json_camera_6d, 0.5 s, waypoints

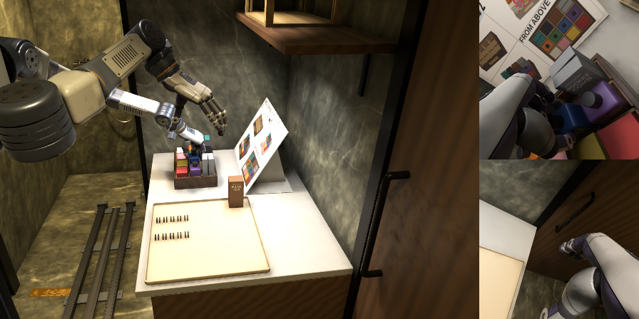R -101 -79 846, -1 88 47, 100 5 -6, 96, tips 15 -12 123, 21 106 124, 4 106 125, -13 107 122, -28 104 102. L -188 -16 1460, -8 76 65, -98 4 -17, 23, tips 16 -20 124, 16 -71 125, 7 -45 63, -10 -43 56, -22 -42 51. Base. Camera 772, 1 -88 -47
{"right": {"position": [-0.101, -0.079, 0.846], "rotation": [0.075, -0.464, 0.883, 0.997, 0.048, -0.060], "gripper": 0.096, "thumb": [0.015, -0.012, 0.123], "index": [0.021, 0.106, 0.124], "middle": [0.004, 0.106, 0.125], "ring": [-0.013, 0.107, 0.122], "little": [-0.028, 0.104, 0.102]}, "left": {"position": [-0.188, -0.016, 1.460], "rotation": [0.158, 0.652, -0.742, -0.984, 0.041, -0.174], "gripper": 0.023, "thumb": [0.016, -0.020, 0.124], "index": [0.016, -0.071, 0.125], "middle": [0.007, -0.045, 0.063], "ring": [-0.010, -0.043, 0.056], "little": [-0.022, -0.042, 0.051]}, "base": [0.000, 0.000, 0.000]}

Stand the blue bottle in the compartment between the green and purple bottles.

{"right": {"position": [-0.101, -0.079, 0.846], "rotation": [0.075, -0.464, 0.883, 0.997, 0.047, -0.060], "gripper": 0.096, "thumb": [0.015, -0.012, 0.123], "index": [0.021, 0.106, 0.124], "middle": [0.004, 0.106, 0.125], "ring": [-0.013, 0.107, 0.122], "little": [-0.028, 0.104, 0.102]}, "left": {"position": [-0.188, 0.001, 1.469], "rotation": [0.160, 0.653, -0.741, -0.984, 0.043, -0.174], "gripper": 0.008, "thumb": [0.018, -0.042, 0.119], "index": [0.018, -0.051, 0.120], "middle": [0.007, -0.045, 0.063], "ring": [-0.011, -0.043, 0.056], "little": [-0.021, -0.042, 0.051]}, "base": [0.000, 0.000, 0.000]}
